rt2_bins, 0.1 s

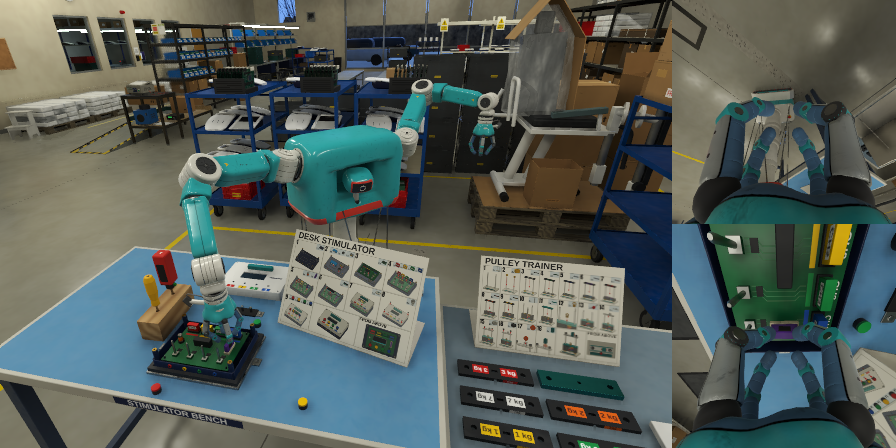R 375 -626 85, 1 4 -100, -1 100 4, 30, tips 0 -21 123, 22 0 123, 0 21 123, -22 0 123. L 154 621 324, 1 -1 -100, 76 65 1, 32, tips 0 23 123, 23 0 123, 0 -23 123, -23 0 123. Base. Camera 1183 -758 800, -76 46 -45, 53 85 -2

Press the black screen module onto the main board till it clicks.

0 128 128 129 128 128 128 194 128 128 128 128 128 128 128 128 128 128 128 128 128 128 128 128 128 128 189 128 128 128 128 128 128 128 128 128 128 128 128 128 128 128
